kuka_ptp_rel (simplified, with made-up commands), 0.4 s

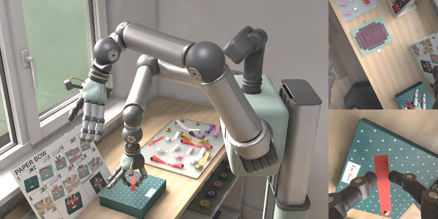R joints 101 21 -111 109 -74 2 173, 471 -90 133, 4 -7 -100, 100 7 3, 14, tips 0 -17 145, 23 92 138, 0 14 147, -23 92 138. L joints 155 14 -131 86 -80 37 -94, 589 197 550, 37 23 -90, 52 -85 0, 126, tips 0 76 145, 23 -74 147, 0 -74 147, -23 -74 147. Torso joints 730. Base. Camera 339 1317 1167, 0 -89 -45, -100 0 -1

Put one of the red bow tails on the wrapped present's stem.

R: PTP_REL {A1 -0.41, A2 -0.10, A3 -0.17, A4 -0.25, A5 0.20, A6 -0.39, A7 -0.13}
R: GRIP(0.5)
L: PTP_REL {A1 0.01, A2 0.02, A3 0.01, A4 0.05, A5 0.01, A6 -0.01, A7 0.04}
